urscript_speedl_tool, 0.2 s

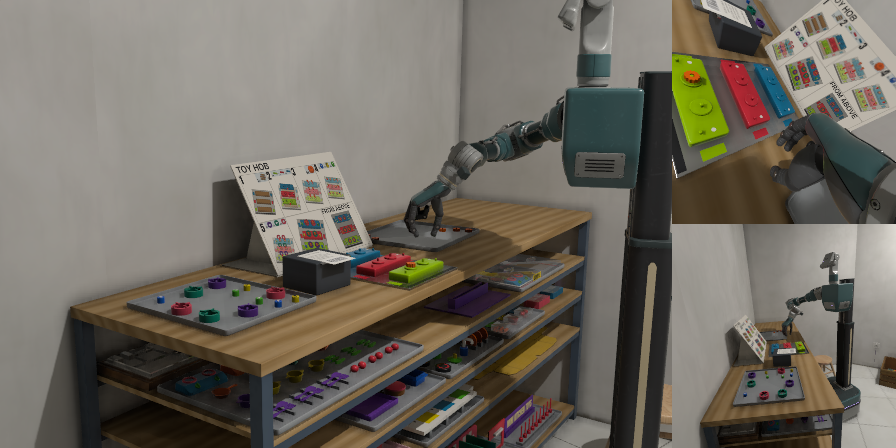R 237 407 1934, 0 100 1, -100 0 2, 31, tips 15 24 125, 24 70 126, 6 70 125, -10 41 66, -21 39 59. Base. Camera 484, 0 20 98, 100 0 0

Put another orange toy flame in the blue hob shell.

speedl(in_tool([-0.230, -0.057, 0.001, 0.01, 0.01, 0.22]), a=5)
rq_move(173)
set_thumb([0.000, 0.000, 0.000])
set_index([0.000, 0.000, 0.000])
set_middle([0.000, 0.000, 0.000])
set_ring([0.000, 0.000, 0.000])
set_little([0.000, 0.000, 0.000])
set_base([0.000, 0.000, 0.00])
